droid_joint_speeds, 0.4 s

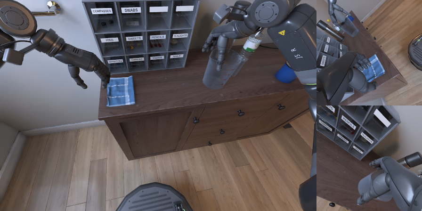R joints 84 57 -45 108 -115 95 -141, 540 -300 165, 0 0 -100, 100 0 0, 96, tips 15 -12 123, 21 106 124, 4 106 125, -13 107 122, -28 104 102. L joints 87 38 -57 88 104 -88 -43, 523 130 109, 0 2 -100, 4 100 2, 50, tips 15 -15 125, 21 -80 125, 4 -79 125, -12 -80 122, -28 -81 109. Torso joints 170. Camera 164 -17 440, 57 -14 -81, -19 -98 3

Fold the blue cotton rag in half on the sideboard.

[0.00, 0.00, 0.00, 0.00, 0.00, 0.00, 0.00, 0.00, 0.000, 0.000, 0.000, 0.000, 0.000, 0.000, 0.000, 0.000, 0.000, 0.000, 0.000, 0.000, 0.000, 0.000, 0.000, 0.02, 0.04, 0.02, 0.09, 0.02, -0.03, 0.07, 0.48, 0.000, 0.000, 0.000, 0.000, 0.000, 0.000, 0.000, 0.000, 0.000, 0.000, 0.000, 0.000, 0.000, 0.000, 0.000, 0.000]
